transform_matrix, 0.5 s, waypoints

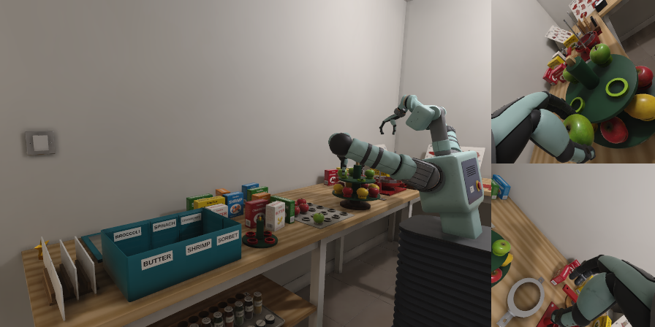R 455 -299 413, 0 0 -100, 100 0 0, 51, tips 12 7 104, 18 71 105, 4 71 105. L 513 67 206, -1 0 -100, -51 86 1, 46, tips 13 -7 105, 18 -65 105, 3 -66 105. Base. Camera -305 1463 479, 75 -64 -15, -65 -76 1
right matrix: -0.004 1.000 0.002 0.455 1.000 0.004 -0.002 -0.299 -0.002 0.002 -1.000 0.413; gripper: 0.051; thumb: 0.012 0.007 0.104; index: 0.018 0.071 0.105; middle: 0.004 0.071 0.105
left matrix: -0.861 -0.509 -0.007 0.513 -0.509 0.861 0.004 0.067 0.004 0.007 -1.000 0.206; gripper: 0.046; thumb: 0.013 -0.007 0.105; index: 0.018 -0.065 0.105; middle: 0.003 -0.066 0.105
base: 0.000 0.000 0.000

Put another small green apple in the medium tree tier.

right matrix: -0.004 1.000 0.002 0.455 1.000 0.004 -0.001 -0.300 -0.001 0.002 -1.000 0.413; gripper: 0.052; thumb: 0.012 0.006 0.104; middle: 0.003 0.071 0.105
left matrix: -0.860 -0.510 0.001 0.544 -0.510 0.860 -0.002 -0.005 0.000 -0.003 -1.000 0.203; gripper: 0.031; thumb: 0.013 -0.019 0.104; index: 0.017 -0.057 0.104; middle: 0.003 -0.063 0.104
base: 0.000 0.000 -0.001
